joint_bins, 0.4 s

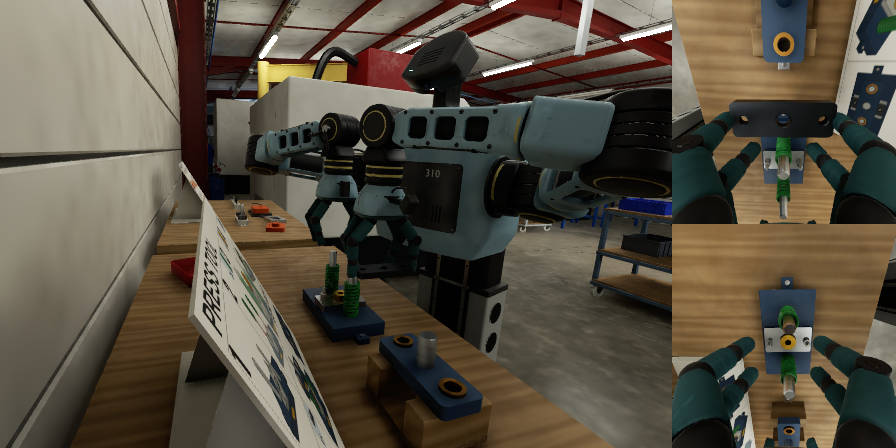R joints 97 37 -75 133 106 -100 -63, 293 -77 1048, 1 0 -100, -95 32 -1, 57, tips 18 -36 131, 19 37 131, -19 37 131, -19 -36 131. L joints 109 41 -90 125 -71 92 66, 343 98 1045, 0 0 -100, 95 -32 0, 92, tips 19 53 131, 19 -55 131, -19 -33 132, -19 33 132. Torso joints 686. Base. Camera 758 480 1220, -63 -75 -19, -77 63 5

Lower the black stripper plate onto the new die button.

120 212 150 156 143 117 74 132 128 128 128 128 128 128 128 128 128 128 128 128 132 58 132 98 132 118 167 178 128 128 128 128 128 128 128 128 128 128 128 128 128 128 128 128
